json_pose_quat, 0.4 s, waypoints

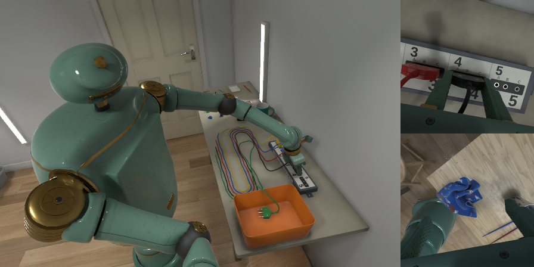R 390 -417 206, 0 0 -100, 0 -100 0, 110. L 602 367 46, 23 10 -97, 38 -93 -1, 44. Base. Camera 453 -424 839, -28 76 -59, 96 24 -14
{"right": {"position": [0.390, -0.417, 0.206], "rotation": [0.000, 1.000, 0.000, -0.002], "gripper": 0.110}, "left": {"position": [0.602, 0.367, 0.046], "rotation": [0.028, -0.973, -0.191, -0.125], "gripper": 0.044}, "base": [0.000, 0.000, 0.000]}

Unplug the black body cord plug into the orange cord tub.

{"right": {"position": [0.388, -0.418, 0.207], "rotation": [0.000, 1.000, 0.000, 0.000]}, "left": {"position": [0.600, 0.357, 0.136], "rotation": [0.024, -0.982, -0.143, -0.124], "gripper": 0.034}}
